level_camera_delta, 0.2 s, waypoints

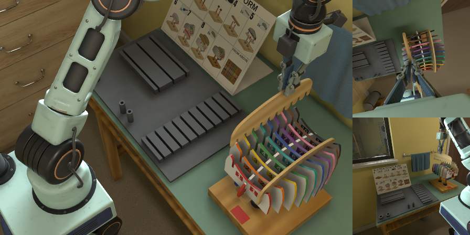R 239 774 676, 0 100 0, 61 0 -79, 5. Base. Camera 1195, -1 80 61, 100 1 0

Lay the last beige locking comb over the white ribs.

R503522495500501500495
